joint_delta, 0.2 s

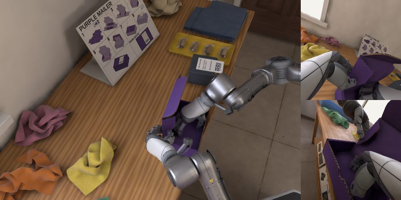R joints 53 32 -52 109 46 -74 30, 641 -2 798, 1 0 -100, 71 70 1, 63, tips 12 11 134, 25 91 135, 6 90 135, -11 91 131. L joints 31 16 -5 111 42 -72 61, 703 108 894, 11 -86 -50, -99 -14 1, 14, tips 16 -34 135, 25 -64 136, 7 -65 136, -12 -65 132. Torso joints 585. Base. Camera 460 696 1832, 29 -57 -77, -90 -44 -1

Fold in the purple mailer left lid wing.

R482499497499482518502501t500500500i500500500m500501501r500500500 L507493494492490503505492t501493498i500503498m500500499r500504500 T499 B500500500
